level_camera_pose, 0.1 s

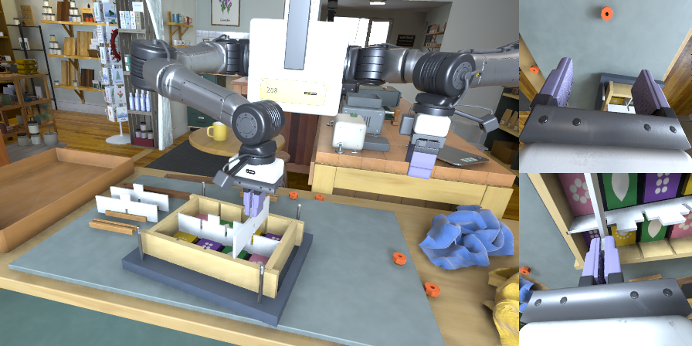R 6 301 536, 0 100 0, -93 0 37, 4. L 328 203 569, 0 100 0, -38 0 -93, 77. Base. Camera 454, 2 39 92, 100 -6 0
R501575384500600500407500537004 L582551392500600500462500407077 B500500500

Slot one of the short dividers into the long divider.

R501576384500600500407500537000
